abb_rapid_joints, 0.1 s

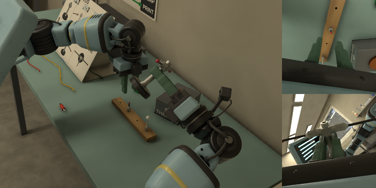R joints 123 21 -68 45 11 89 -31, 596 -97 395, -43 79 44, 51 62 -60, 12. L joints 135 26 -90 60 -83 100 -41, 650 226 129, 1 -1 -100, 97 25 0, 30. Torso joints 329. Base. Camera 326 -667 779, 31 75 -58, 94 -33 8
T_ROB_R: MoveAbsJ [122.9,20.8,-67.7,44.8,11.1,88.8,-30.8], vmax, fine, tool0;
T_ROB_R: g_MoveTo 12.3;
T_ROB_L: MoveAbsJ [134.8,26.1,-90.0,59.5,-82.9,99.9,-41.3], vmax, fine, tool0;
T_ROB_L: g_MoveTo 29.9;
Set_torso [329.0];
Set_base [0.0,0.0,0.0];

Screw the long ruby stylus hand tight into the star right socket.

T_ROB_R: MoveAbsJ [122.9,20.9,-67.7,45.0,11.1,88.6,-30.7], vmax, fine, tool0;
T_ROB_R: g_MoveTo 0.1;
T_ROB_L: MoveAbsJ [134.2,26.0,-90.8,59.1,-83.6,99.5,-37.0], vmax, fine, tool0;
Set_base [0.1,0.0,0.0];
